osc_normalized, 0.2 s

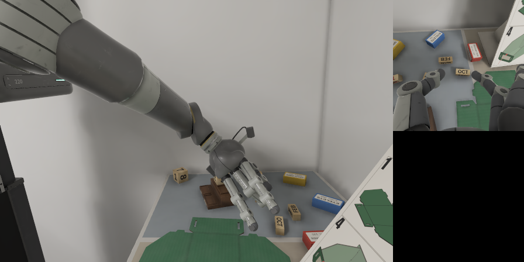R 691 62 89, 71 -15 -69, -17 -99 4, 61, tips 0 -44 176, 30 125 157, 0 41 178, -30 125 157. Base. Camera 582 -465 392, -11 96 -24, 99 10 -6

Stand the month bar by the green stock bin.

[0.082, -0.107, -0.129, 0.009, 0.021, -0.058, 0.18, 0.000, 0.000, 0.000, 0.000, 0.000, 0.000, 0.000, 0.000, 0.000, 0.000, 0.000, 0.000, 0.000, 0.000, 0.000]
